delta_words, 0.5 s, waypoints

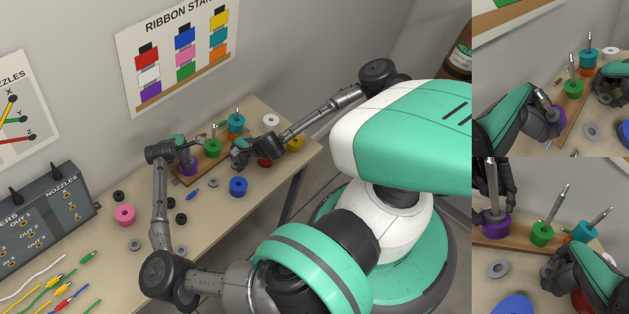R 73 1067 782, -16 98 -8, -38 1 92, 18, tips 15 23 125, 16 67 125, 6 44 71, -10 40 63, -21 39 56. L -75 1012 748, 33 94 6, 20 -1 -98, 29, tips 15 -16 124, 15 -77 125, 6 -44 74, -10 -41 63, -21 -39 58. Base. Camera 1081, 5 80 60, 100 -7 0

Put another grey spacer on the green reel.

R up 10 away 1 tipaway 0 close 15t500505499i500495499m500500496r500501497l500501498 L away 1 close 1t500500500i500500500m500500500r500501502l500500501 B500500500
